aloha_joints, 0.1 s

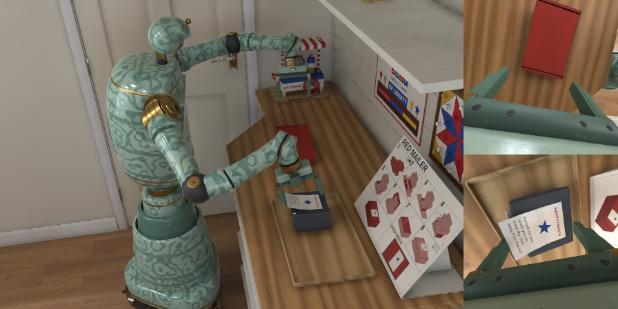R joints 45 62 -21 98 101 -114 -34, 523 -451 109, 28 1 -96, 96 -3 28, 110. L joints 104 29 -86 72 138 -98 -18, 594 110 202, -1 -38 -93, -100 2 0, 110. Torso joints 280. Base. Camera 288 -1695 1072, 1 85 -53, 99 -6 -8
[1.812, 0.498, -1.502, 1.260, 2.404, -1.710, -0.313, 1.00, 0.780, 1.078, -0.368, 1.713, 1.771, -1.991, -0.586, 1.00, 0.280, 0.000, 0.000, 0.000]

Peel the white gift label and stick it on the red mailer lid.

[1.812, 0.498, -1.502, 1.260, 2.404, -1.711, -0.313, 1.00, 0.849, 1.056, -0.391, 1.678, 1.786, -2.032, -0.577, 0.67, 0.280, 0.000, 0.000, 0.000]
